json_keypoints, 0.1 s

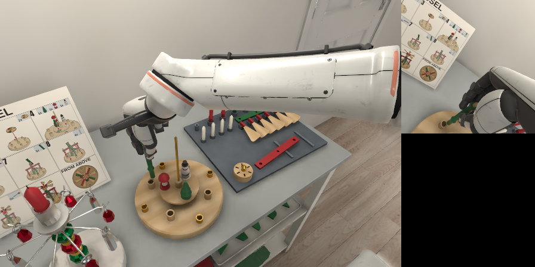R 631 286 172, 1 0 -100, 100 0 1, 6, tips 22 53 176, 34 80 178, 9 80 178, -14 60 81, -31 58 73. Base. Camera 188 417 644, 61 -40 -68, -55 -84 1
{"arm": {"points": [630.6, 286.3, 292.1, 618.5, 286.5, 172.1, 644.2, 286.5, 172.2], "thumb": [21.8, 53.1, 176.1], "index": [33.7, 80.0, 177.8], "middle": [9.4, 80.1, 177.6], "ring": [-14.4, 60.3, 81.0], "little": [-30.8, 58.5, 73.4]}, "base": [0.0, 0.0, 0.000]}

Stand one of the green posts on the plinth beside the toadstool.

{"arm": {"points": [624.6, 289.8, 291.0, 617.3, 290.1, 170.8, 637.3, 290.1, 171.2], "thumb": [22.4, 58.4, 174.5], "index": [32.8, 76.1, 176.2], "middle": [9.3, 77.9, 176.5], "ring": [-15.1, 60.7, 80.3], "little": [-30.5, 59.2, 72.6]}}
